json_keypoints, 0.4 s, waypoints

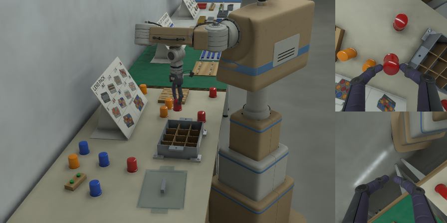R 250 -320 96, 0 1 -100, 21 98 1, 8, tips 0 -13 146, 0 12 146. L 310 226 126, 0 0 -100, -91 40 0, 37, tips 0 27 146, 0 -26 147. Base. Camera -905 1375 933, 66 -59 -46, -68 -73 -4
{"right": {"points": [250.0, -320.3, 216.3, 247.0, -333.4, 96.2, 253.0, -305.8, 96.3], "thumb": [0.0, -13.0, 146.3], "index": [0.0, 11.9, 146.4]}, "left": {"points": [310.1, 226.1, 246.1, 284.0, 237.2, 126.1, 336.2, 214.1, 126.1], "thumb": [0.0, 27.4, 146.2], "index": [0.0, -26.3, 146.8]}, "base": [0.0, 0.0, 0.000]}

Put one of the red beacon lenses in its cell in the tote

{"right": {"points": [249.2, -324.0, 215.3, 246.4, -336.4, 95.2, 252.2, -309.5, 95.4], "index": [0.0, 11.6, 146.5]}, "left": {"points": [309.3, 222.1, 247.2, 290.3, 230.7, 127.2, 328.5, 213.7, 127.2], "thumb": [0.0, 24.8, 146.3], "index": [0.0, -23.1, 146.2]}, "base": [-7.7, -75.4, 0.087]}
